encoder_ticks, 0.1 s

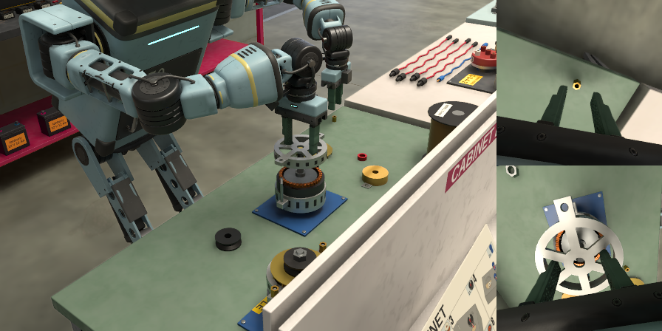R joints 109 6 -77 74 80 -99 -24, 545 8 174, 0 0 -100, -100 0 0, 59. L joints 102 90 -95 121 -101 74 41, 354 454 61, -1 2 -100, -14 99 2, 36. Torso joints 409. Base. Camera 1195 -890 784, -58 64 -51, 76 65 -5
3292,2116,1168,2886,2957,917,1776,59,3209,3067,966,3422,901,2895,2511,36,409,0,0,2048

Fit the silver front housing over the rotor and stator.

3288,2115,1166,2887,2953,921,1777,48,3209,3067,965,3422,901,2895,2511,36,409,0,0,2048
